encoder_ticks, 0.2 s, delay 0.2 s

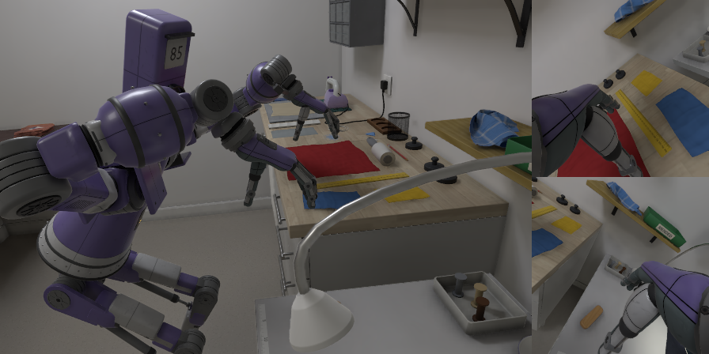R joints 42 118 21 119 105 -67 39, 455 -303 1044, 0 0 -100, 100 0 0, 96, tips 15 -12 123, 21 106 124, 4 106 125, -13 107 122. L joints 138 40 -69 103 72 -98 58, 567 128 1026, 0 0 -100, -100 0 0, 96, tips 15 12 123, 21 -106 124, 4 -106 125, -13 -107 122. Torso joints 261. Base. Camera 472 -929 1368, -6 91 -40, 100 3 -8
2524,3387,2287,3404,3243,1282,2488,96,15,-12,123,21,106,124,4,106,125,-13,107,122,3616,2504,1266,3225,2868,930,2713,96,15,12,123,21,-106,124,4,-106,125,-13,-107,122,261,0,0,2048

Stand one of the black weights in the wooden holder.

2522,3389,2288,3403,3244,1283,2488,96,15,-12,123,21,106,124,4,106,125,-13,107,122,3616,2505,1266,3224,2867,931,2712,96,15,12,123,21,-106,124,4,-106,125,-13,-107,122,261,19,67,1964
